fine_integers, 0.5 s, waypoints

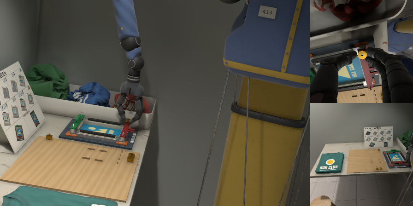R 24 -610 75, 0 0 -100, -3 100 0, 24, tips 0 -24 177, 15 23 178, -15 23 179. Camera 2032 233 803, -90 -33 -28, -38 91 15
2448,-60961,7470,410,-31410,-31,2406,0,-2369,17662,1517,2308,17838,-1517,2265,17864

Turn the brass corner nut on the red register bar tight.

2635,-60828,7456,14853,-27674,56,2355,0,-2322,17665,1517,2320,17832,-1517,2252,17869
